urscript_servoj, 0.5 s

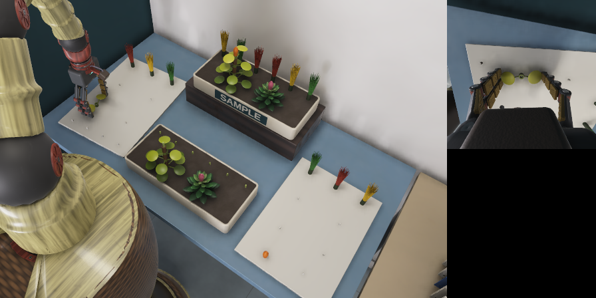R joints -46 41 48 64 0 26 -56, 445 432 27, 0 0 -100, 98 21 0, 93. Torso joints 380. Base. Camera -54 -436 1053, 48 32 -82, 58 -81 3
servoj([-0.8048, 0.7242, 0.8345, 1.1206, -0.0021, 0.4618, -0.9741])
rq_move(75)
set_torso([0.380])
set_base([0.000, 0.000, 0.0000])

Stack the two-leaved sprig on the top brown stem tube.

servoj([-0.8016, 0.6353, 0.8680, 1.1600, -0.0164, 0.4730, -0.9559])
rq_move(83)
set_torso([0.378])
